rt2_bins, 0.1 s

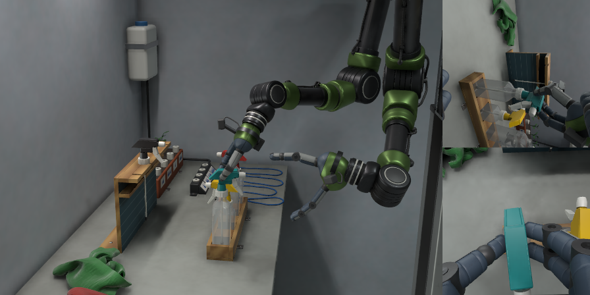R 496 148 234, 49 0 -87, 6 -100 4, 13, tips 0 -15 144, 12 15 146, -12 15 146. L 327 272 255, 92 -6 -39, 37 -18 91, 126, tips 0 75 145, 12 -74 147, -12 -74 147. Base. Camera 285 1532 712, 15 -95 -28, -99 -16 0

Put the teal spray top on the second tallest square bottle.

0 128 128 127 128 128 116 255 128 128 128 128 128 128 128 128 128 128 128 128 128 128 128 0 128 128 128 128 128 128 128 128 128 128 128 128
